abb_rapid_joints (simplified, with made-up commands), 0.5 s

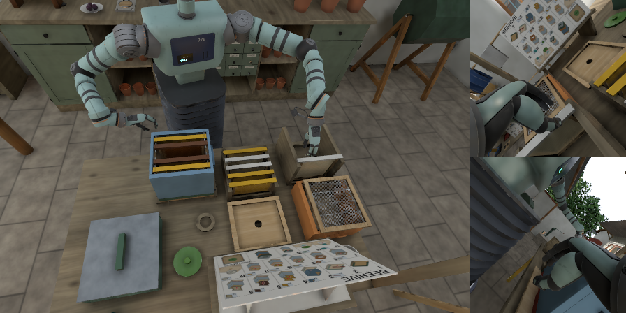R joints -28 48 13 126 138 -84 -57, 223 -261 168, 8 47 -88, 15 87 48, 30, tips 12 17 105, 18 60 105, 4 60 106. L joints 71 65 -65 80 91 -56 34, 631 296 240, 0 -1 -100, -96 26 0, 26, tips 13 -20 105, 18 -59 105, 4 -58 105. Torso joints 248. Base. Camera 995 -264 985, -49 29 -82, 41 91 8
T_ROB_R: MoveAbsJ [-28.0,48.1,12.8,126.3,137.8,-84.1,-57.2], v10, fine, tool0;
T_ROB_R: g_MoveTo 30.3;
T_ROB_R: Set_thumb [12.5,17.5,104.6];
T_ROB_R: Set_index [17.8,60.2,105.3];
T_ROB_R: Set_middle [3.7,60.5,105.5];
T_ROB_L: MoveAbsJ [70.7,64.9,-64.6,80.1,90.7,-56.2,34.4], v10, fine, tool0;
T_ROB_L: g_MoveTo 25.8;
T_ROB_L: Set_thumb [12.9,-20.0,104.6];
T_ROB_L: Set_index [17.7,-58.6,105.4];
T_ROB_L: Set_middle [3.5,-58.3,105.1];
Set_torso [248.0];
Set_base [0.0,0.0,0.0];

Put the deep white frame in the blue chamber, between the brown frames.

T_ROB_R: g_MoveTo 30.7;
T_ROB_R: Set_thumb [12.6,17.5,104.7];
T_ROB_R: Set_index [17.0,60.4,105.4];
T_ROB_R: Set_middle [3.7,60.9,105.8];
T_ROB_L: MoveAbsJ [68.2,60.2,-60.2,59.3,101.1,-54.2,10.6], v200, fine, tool0;
T_ROB_L: g_MoveTo 25.4;
T_ROB_L: Set_thumb [12.8,-20.1,104.6];
T_ROB_L: Set_index [17.7,-57.8,105.4];
T_ROB_L: Set_middle [3.6,-57.9,105.1];
Set_base [0.0,0.1,0.0];
